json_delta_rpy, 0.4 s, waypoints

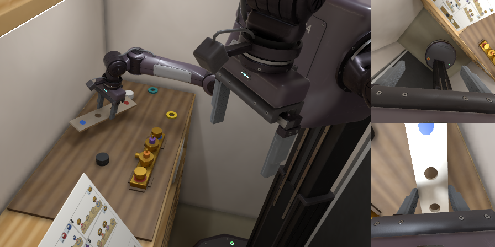R 470 -465 100, 17 -10 -98, 55 -82 18, 57. L 353 229 532, 0 0 -100, 19 -98 0, 110. Base. Camera 564 512 809, -31 -73 -61, -94 31 11

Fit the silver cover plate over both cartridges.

{"right": {"position": {"x": -13.4, "y": 27.3, "z": 56.6}, "rotation": {"roll": 7.4, "pitch": -6.2, "yaw": -35.7}, "grip": 0.44}, "left": {"position": {"x": 1.2, "y": 0.4, "z": -0.4}, "rotation": {"roll": -0.1, "pitch": 0.0, "yaw": 0.0}}, "base": {"forward": -0.1, "left": 0.0, "turn_left": 0.0}}
